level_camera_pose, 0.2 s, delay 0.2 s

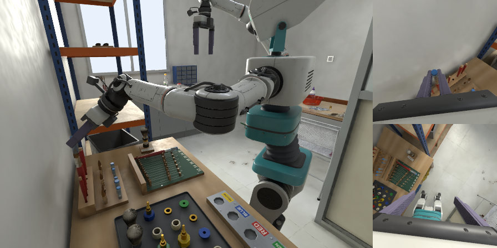R 95 -22 1067, 0 100 0, 62 0 78, 128. L -371 252 549, -75 66 -1, -1 0 100, 18. Base. Camera 1316, -1 34 94, 100 2 0
R524495517500600500562500578128 L407563387425566499499500600018 B500500500

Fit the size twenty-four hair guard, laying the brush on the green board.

L407567387425566499499500600000
